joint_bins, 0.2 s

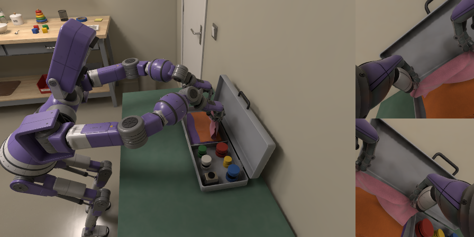R joints 135 18 -93 59 -120 57 -129, 780 -82 929, 24 0 -97, 97 0 24, 0, tips 15 41 123, 24 53 125, 6 55 124, -10 43 56. L joints 131 19 -87 59 56 -59 49, 781 88 927, 24 0 -97, -97 0 -24, 0, tips 15 -41 123, 23 -52 125, 6 -52 124, -10 -43 56. Torso joints 262. Base. Camera 456 -856 1613, 13 76 -64, 99 -17 0

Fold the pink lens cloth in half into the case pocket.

128 130 128 132 129 130 129 0 128 128 128 128 128 128 128 128 128 128 128 128 127 130 129 131 129 126 129 0 128 128 128 128 128 128 128 128 128 128 128 128 128 128 128 128
